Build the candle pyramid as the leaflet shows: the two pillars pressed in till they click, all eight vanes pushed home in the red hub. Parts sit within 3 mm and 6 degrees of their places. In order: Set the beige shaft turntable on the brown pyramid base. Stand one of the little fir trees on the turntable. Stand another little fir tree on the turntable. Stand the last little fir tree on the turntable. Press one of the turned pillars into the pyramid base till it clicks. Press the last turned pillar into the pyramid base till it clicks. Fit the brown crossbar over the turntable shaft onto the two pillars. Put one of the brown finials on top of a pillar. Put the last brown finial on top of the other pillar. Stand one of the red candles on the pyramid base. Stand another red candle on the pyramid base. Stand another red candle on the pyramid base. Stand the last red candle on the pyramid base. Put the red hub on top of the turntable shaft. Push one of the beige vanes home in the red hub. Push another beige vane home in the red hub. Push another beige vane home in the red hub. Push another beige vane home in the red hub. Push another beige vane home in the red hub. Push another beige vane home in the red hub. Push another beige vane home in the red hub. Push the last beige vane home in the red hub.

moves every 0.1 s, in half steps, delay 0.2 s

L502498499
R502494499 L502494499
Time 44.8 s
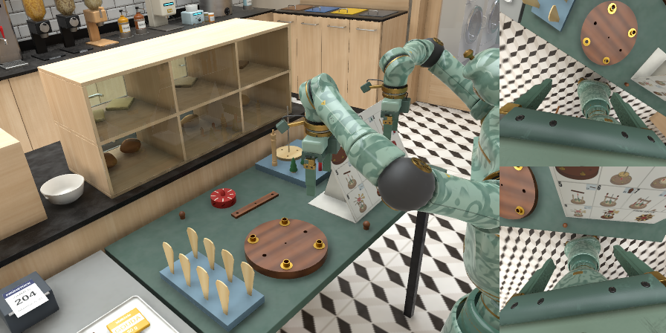C528 R595641540499600500545500590110e639595596 L532635471500600499544500590110e560599408

R503484498e505486496 L504484499e509478498
R504470499501500502500e509472495 L504468499501500502500e516458500
R506456498e514458492 L504454499e518446501
R506448498e514452489 L504446499e519442505
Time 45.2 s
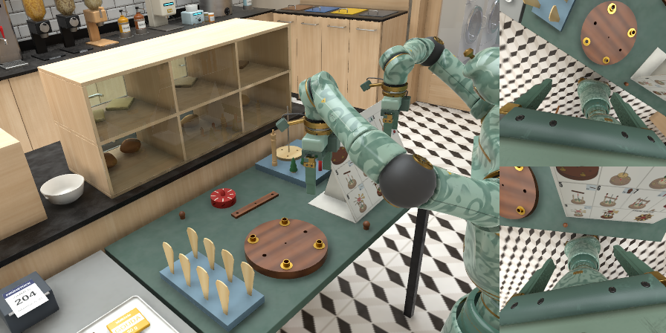C528 R595638540499600500544500590110e640592596 L532631471500600500544500590110e562595408

R502450499e514452489 L502448499e517446505
R500452500e512454490 L502452499e514450504
R500454500e511454491 L502454499e512452506
R502456499e511456491 L502456499e512452506
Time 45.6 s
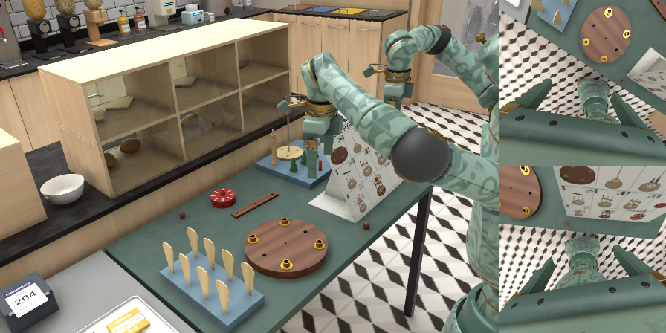C528 R596628540499600500545500590110e642585594 L533622471500600500544500590110e565586409

R500456500e511456491 L500458500e512454506
R500460500e509458493 L500460500e509456505
R500458500e509456493 L501456502e509454505
R500454500e511454491 L501454502e509452505
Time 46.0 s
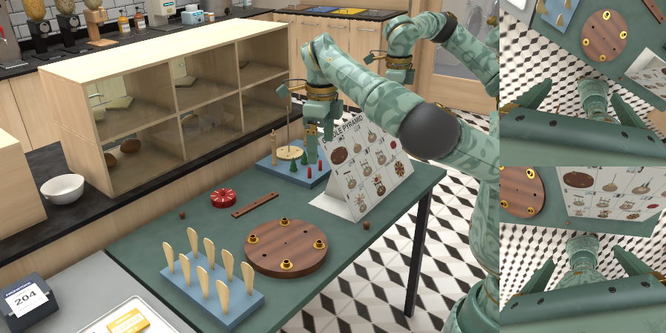C528 R595618540499600500545500590110e645573591 L533612471500600500544500590110e568574410

R500454500e511454491 L500454500e511452507
R500460500e509458493 L499462498e508458504
R500462500e508458494 L500462500e507460505
R500460500e507458492 L500460500e507458505
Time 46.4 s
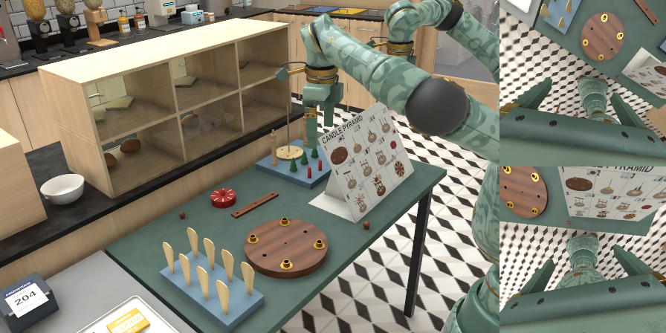C528 R595609540499600500545500590110e646563589 L533603471500600500544500590110e570564411

R500468500e505462493 L500468500e505462506
R500480500e503474498 L498482501500500500500e502472503
R498492501499500498500e500488500 Le500488503
hold
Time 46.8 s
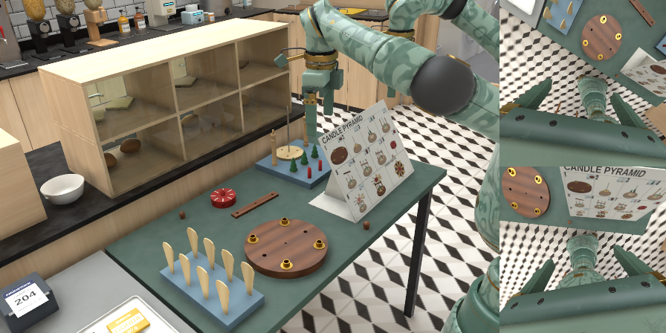C528 R595603540499600500545500590110e647557588 L533597471500600500544500590110e571558412

R500500500
L502496499500500500500
hold
hold
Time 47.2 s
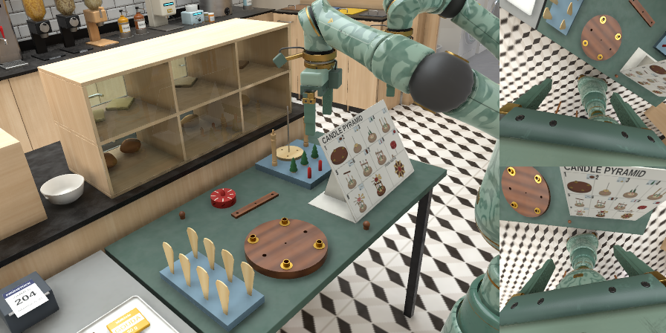C528 R595603541500600500545500590110e647556588 L532597472500600500544500590110e571556412

B502500501
B504499503
L500498500 B506499505
B509499507
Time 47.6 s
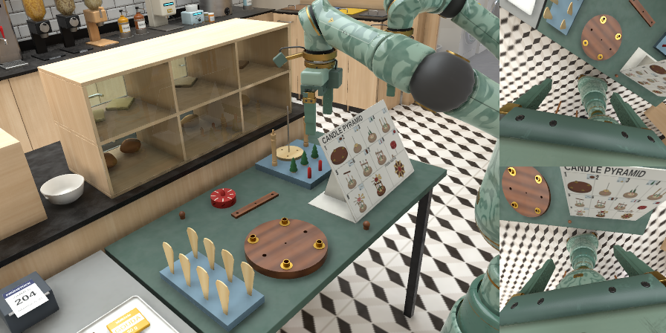C528 R595603540500600500544500590110e647556588 L532596471500600500544500590110e570556412

B511498509
B514497512
B516497513
B518497515
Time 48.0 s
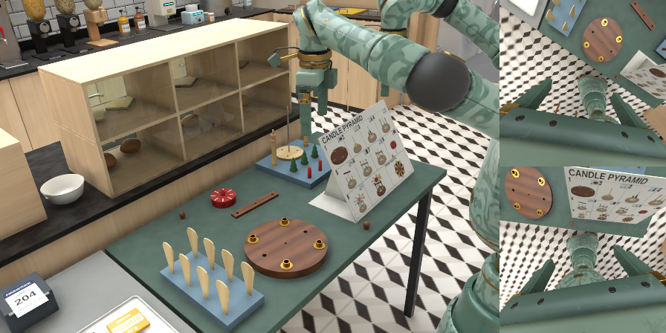C528 R590603541500600500542500591110e642556590 L529596470500600500542500591110e569556412

B520497516
B522497518
B523497519
B524496520
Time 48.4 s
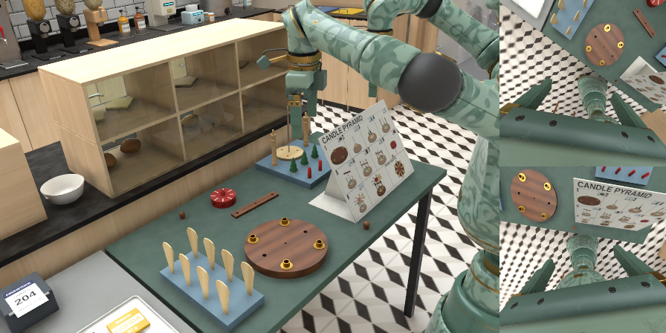C528 R581603542500600500538500592110e631556593 L523596468500600500537500593110e566556412

B526496520
B527496521
B528496522
B528495523
